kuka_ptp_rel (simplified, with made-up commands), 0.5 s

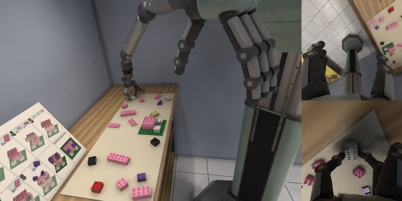R joints 23 88 -93 60 -22 26 -109, 163 -776 32, 0 0 -100, -99 -16 0, 32, tips 0 -26 145, 23 98 133, 0 23 147, -23 99 132. L joints 132 19 -110 114 -69 34 -86, 441 50 452, 0 0 -100, 0 -100 0, 126, tips 0 76 145, 23 -74 147, 0 -74 147, -23 -74 147. Torso joints 883. Base. Camera 673 204 555, -50 -73 -46, -79 60 -11

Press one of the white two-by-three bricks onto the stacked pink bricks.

R: PTP_REL {A1 -0.22, A2 -0.50, A3 -0.11, A4 -0.60, A5 0.33, A6 0.17, A7 0.14}
R: GRIP(12.3)
R: SET_thumb({thumb_x 0.0, thumb_y 5.4, thumb_z -2.8})
R: SET_index({index_x 0.0, index_y -9.1, index_z 7.9})
R: SET_middle({middle_x 0.0, middle_y -9.9, middle_z -4.5})
R: SET_ring({ring_x 0.0, ring_y -9.3, ring_z 8.6})
L: PTP_REL {A1 -0.01, A2 -0.10, A3 -0.01, A4 -0.11, A5 -0.01, A6 0.03, A7 -0.02}
